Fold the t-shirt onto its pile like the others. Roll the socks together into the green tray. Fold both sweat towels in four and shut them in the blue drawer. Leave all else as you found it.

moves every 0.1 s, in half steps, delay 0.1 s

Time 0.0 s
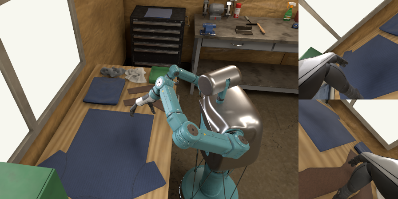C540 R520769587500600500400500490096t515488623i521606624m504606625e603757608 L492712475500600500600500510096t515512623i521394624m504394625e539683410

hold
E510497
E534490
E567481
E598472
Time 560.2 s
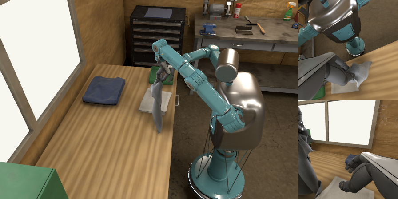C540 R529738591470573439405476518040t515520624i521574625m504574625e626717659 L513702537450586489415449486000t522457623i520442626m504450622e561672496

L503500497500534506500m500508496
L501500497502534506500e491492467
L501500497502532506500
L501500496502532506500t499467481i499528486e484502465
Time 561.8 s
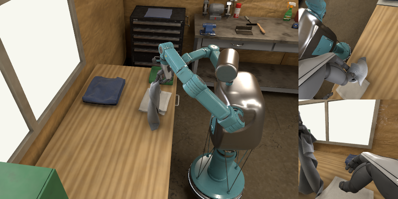C540 R529738591470573439405476518040t515520624i521574625m504574625e626717659 L513702537446579529430439536000t523457623i520442626m503452622e556669478

hold
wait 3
L500500500500496500500
L500500500499492498500
L501500502499484496500
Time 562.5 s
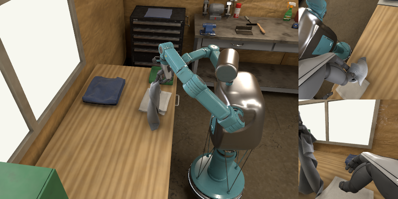C540 R529738591470573439405476518040t515520624i521574625m504574625e626717659 L513702537445579528429439534000t523457623i520442626m503452622e556669478

L501500502500474494500
L501500502499468492500t498466481
L499500503499464490500
L499500503499462490500e492522530
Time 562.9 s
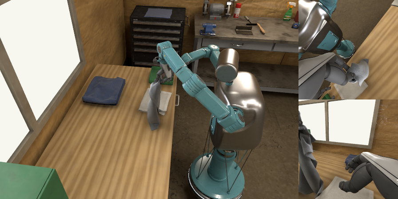C540 R529738591470573439405476518040t515520624i521574625m504574625e626717659 L513702537445582517421443520000t523457623i521442626m503452622e556670481

L497500503499462490500
L496500499499462492500
L498500501499462492500
L497500499499462492500
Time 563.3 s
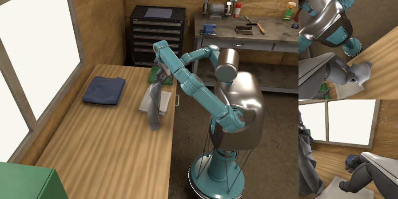C540 R529738591470573439405476518040t515520624i521574625m504574625e626717659 L513703536448586501414448497000t523456623i521442626m503452622e555674488

L496500501500464494500
L496502499500464494500m502506497
L496502499500464494500
L496500499500464494500
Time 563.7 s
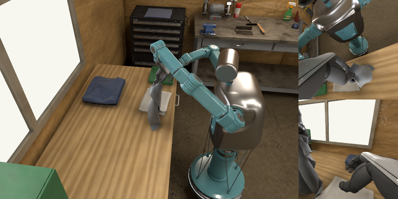C540 R529738591470573439405476518040t515520624i521574625m504574625e626717659 L512703536455588488416453474000t523456623i521442626m504452622e555677492

L496500499501464496500m500507496
L496502499502464495500
L495500498502464495500
L495500498502464495500
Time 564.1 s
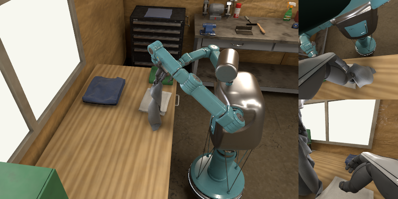C540 R529738591470573439405476518040t515520624i521574625m504574625e626717659 L512703535463590478423457452000t523456623i521442626m503453622e556679496

L495502498502466495500i498530485m502506497
L494502494506466494500
L493502492510466492500
L493500492514466491500
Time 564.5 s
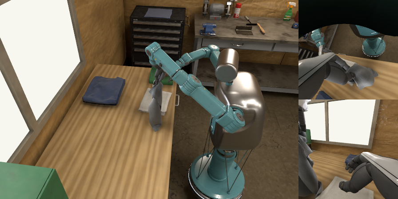C540 R529738591470573439405476518040t515520624i521574625m504574625e626717659 L511704534473592473436462433000t523456623i521442626m505452622e555681496

L493500492516466490500
L492500490518466490500
L492502488519466489500
L494502487519466489500
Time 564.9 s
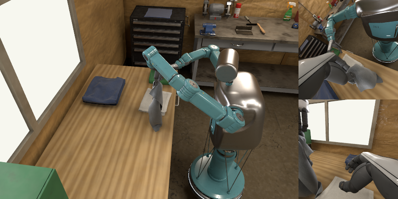C540 R529738591470573439405476518040t515520624i521574625m504574625e626717659 L510704532486597478453474416000t523456623i522442626m505452623e550680484

L494502487520466491500
L492502488521466493500
L492502488521468493500
L494502487519468493500e501502430
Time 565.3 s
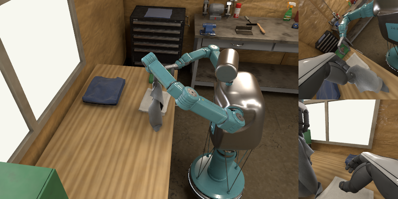C540 R529738591470573439405476518040t515520624i521574625m504574625e626717659 L509705530496599491474490404000t523456623i522442626m505452623e547681468

L496502489518466496500
L496502489516464499500
L494504489515464499500
L494504489515466499500
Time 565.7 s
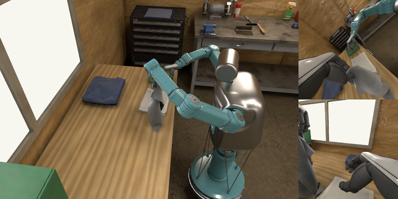C540 R529738591470573439405476518040t515520624i521574625m504574625e626717659 L508705529499600502499502400000t523456623i522442626m505452623e547681454

L494502489513466500500
L496502489513464502500e521490450
L494504489511464502500e526488453
L496504489512464504500e528484459
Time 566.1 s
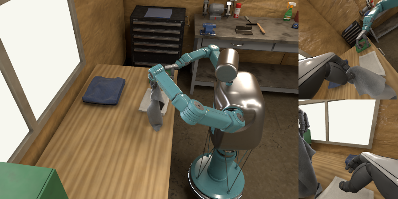C540 R529738591470573439405476518040t515520624i521574625m504574625e626717659 L507706527497599511524512404000t523456623i522442626m505452623e550680443

L496504489512462504500
L496504489512462504500
L496502489510464505500
L497504491508468506500
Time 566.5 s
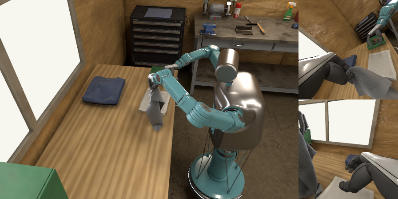C540 R529738591470573439405476518040t515520624i521574625m504574625e626717659 L505707525490598518548520415000t522456623i522442626m505451623e556677435

L497502492508472506500
L498502494506478504500
L499502496503486503500
hold
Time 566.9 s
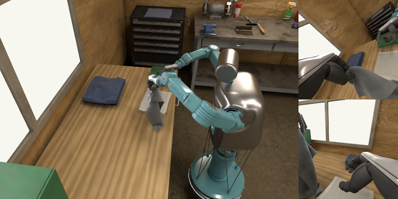C540 R529738591470573439405476518040t515520624i521574625m504574625e626717659 L505708523483597520562526426000t522456623i522442626m505451623e562673432

L500500500500498500500
hold
hold
hold
hold
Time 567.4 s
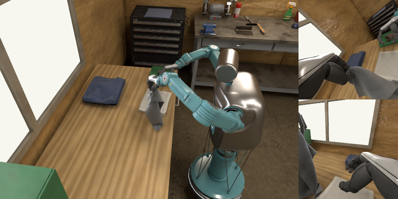C540 R529738591470573439405476518040t515520624i521574625m504574625e626717659 L505708523483596520563526427000t522456623i522442626m505451623e562672432

hold
L499502496500496500500e497504497
L497504491500490500500e498506494
L493510481499484498500e499506492
L491514474499478498500e502506489
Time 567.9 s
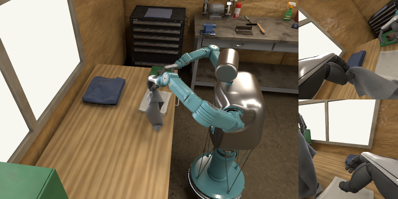C540 R529738591470573439405476518040t515520624i521574625m504574625e626717659 L504708522482597519565526428000t522456623i522442626m505451623e562673431

L487518469497472497500e500508489
L486524465497468497500e499510490
L486526465497466497500e495510493
L486526465497468497500e499504496
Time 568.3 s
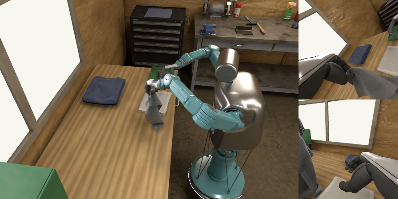C540 R529738591470573439405476518040t515520624i521574625m504574625e626717659 L502712516481597514577524441000t522456623i522442626m505451623e562674429

L486528465498468494500
L484530465498468494500
L484530467498466494500e490512501
L486532467498466494500
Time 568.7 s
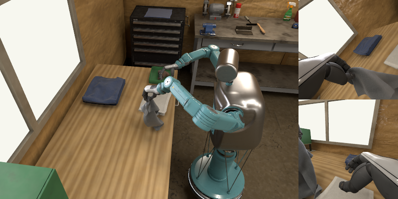C540 R529738591470573439405476518040t515520624i521574625m504574625e626717659 L499718508482598508590520461000t522456623i522442626m505451623e562675428

L484534467498468494500
L483532470498468494500
L481536471500466494500
L479538471499466492500
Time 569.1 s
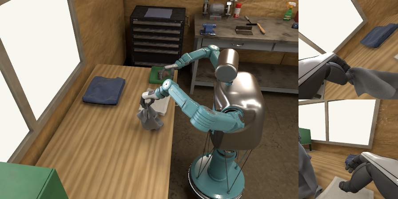C540 R529738591470573439405476518040t515520624i521574625m504574625e626717659 L496725501485599503597516483000t522456623i522442626m505451623e560677429

L479540471499466490500
L479542471499466490500
L482544472500466489500e484506520
L482544472500468489500e486504520
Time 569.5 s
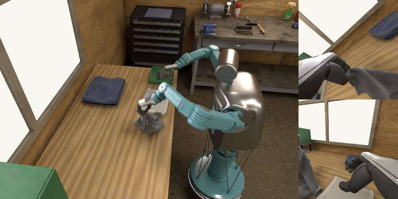C540 R529738591470573439405476518040t515520624i521574625m504574625e626717659 L492733495491600500599509507000t522456623i522442626m505451623e556679433

L484546472501470491500
L486546473502470493500
L488550472502472493500
L492550471502476493500e482532498
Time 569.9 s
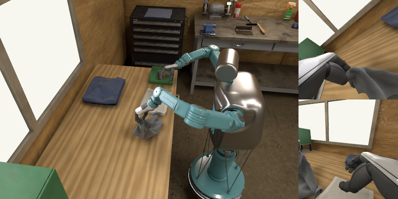C540 R529738591470573439405476518040t515520624i521574625m504574625e626717659 L488743489498600500596502529000t521457623i522442626m505451623e553681436

L498554469502476493500e484536491
L503558467502476495500e488532489
L510558467502478495500e492528488
L515560469501482496500e493538479
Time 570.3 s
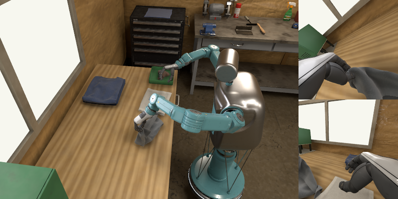C540 R529738591470573439405476518040t515520624i521574625m504574625e626717659 L488754483503600501589497546000t521457623i522442626m505451623e550687435

L516556473501488497500e495542474
L519552474502492499500
L526546478
L535542479500498500500
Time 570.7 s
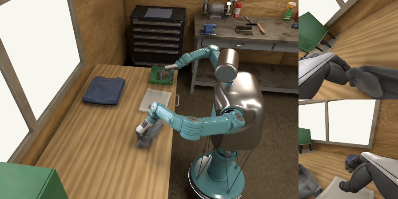C540 R529738591470573439405476518040t515520624i521574625m504574625e626717659 L491766477504600503584495554000t521457623i522442626m505451623e549695430

Re500498500 L543540477e512530466
L547538477e514534461
L548532481
L548526485
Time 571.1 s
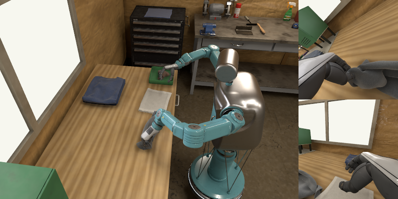C540 R529738591470573439405475518040t515520624i521574625m504574625e626717659 L500775472504600503584495555000t521457623i522442626m505451623e551701423

L537518489
L523510494
hold
L502502499
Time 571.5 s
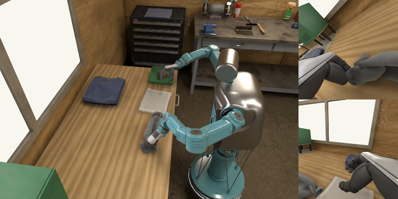C540 R529738591470573439405476518040t515520624i521574625m504574625e626717659 L507779470504600503584495555000t521457623i522442626m505451623e554703419

hold
L500500500
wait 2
Lt499469483i497527487m499507496
Lt497483492i498518493m499502499
Lt495502500i499504498m499493502
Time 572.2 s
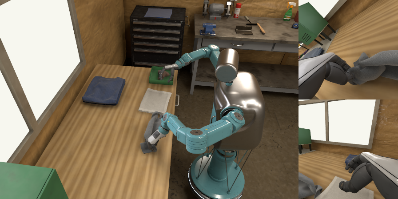C540 R529738591470573439405476518040t515520624i521574625m504574625e626717659 L508779470504600503584495555000t521457623i522442626m505451623e554703419

L500502500t494508501i499500499m500490502
Lt493508501m500490502
Lt494506501i499500499m500494501
Lt496504500m500498500
